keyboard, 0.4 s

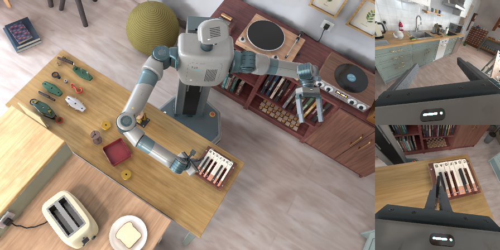R 209 1840 610, 46 82 35, 60 1 -80, 10. L 760 1496 736, 12 32 -94, -91 -35 -24, 128. Base. Camera 1945, 8 91 41, 100 -8 0

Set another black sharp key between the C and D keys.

R> d86 f1 s35 q11 x10
